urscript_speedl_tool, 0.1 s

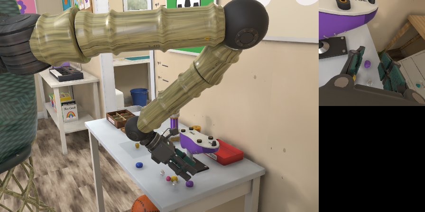R 82 511 900, 73 69 0, 0 0 -100, 48. Base. Camera 1344, -1 29 96, 100 3 0

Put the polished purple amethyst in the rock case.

speedl(in_tool([-0.009, -0.017, 0.055, 0.00, 0.00, 0.00]), a=5)
rq_move(145)
set_base([0.000, 0.000, 0.00])
